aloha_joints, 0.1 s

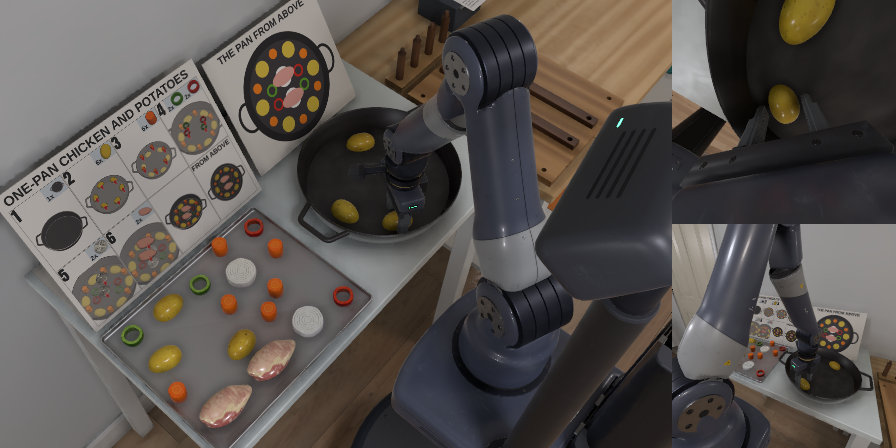R joints 22 36 113 0 30 -80, 376 -123 886, 1 0 -100, 85 -52 1, 49. Torso joints 548. Base. Camera -67 578 2072, 36 -43 -83, -75 -66 1
[0.375, 0.636, 1.973, 0.007, 0.523, -1.402, 0.45, 0.548, 0.000, 0.000, 0.000]

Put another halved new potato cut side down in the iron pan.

[0.356, 0.543, 1.967, 0.012, 0.631, -1.377, 0.45, 0.548, 0.000, 0.000, 0.000]
